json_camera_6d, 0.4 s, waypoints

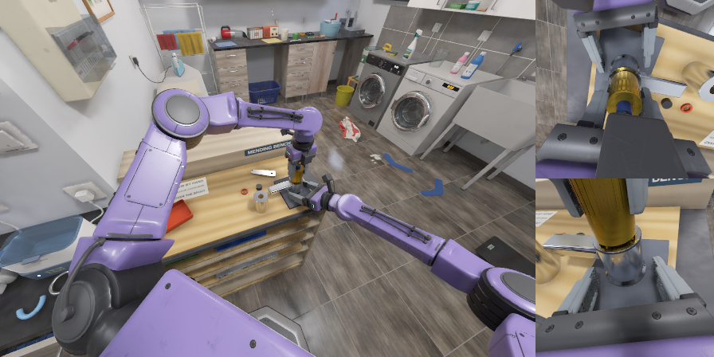R 127 46 727, -63 -23 74, 73 -51 46, 78. L 112 -25 674, 0 67 74, -90 32 -29, 44. Base. Head 26 48. Camera 611, 0 -67 -74
{"right": {"position": [0.127, 0.046, 0.727], "rotation": [-0.268, -0.829, -0.491, 0.727, -0.508, 0.461], "gripper": 0.078}, "left": {"position": [0.112, -0.025, 0.674], "rotation": [0.430, 0.667, -0.609, -0.903, 0.316, -0.292], "gripper": 0.044}, "base": [0.000, 0.000, 0.000], "head": [0.452, 0.838]}

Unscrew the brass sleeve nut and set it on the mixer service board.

{"right": {"position": [0.128, 0.057, 0.740], "rotation": [-0.292, -0.835, -0.466, 0.725, -0.512, 0.462], "gripper": 0.078}, "left": {"position": [0.112, -0.025, 0.678], "rotation": [1.000, 0.026, -0.016, -0.030, 0.736, -0.676], "gripper": 0.032}, "base": [0.000, 0.000, -0.001], "head": [0.452, 0.838]}
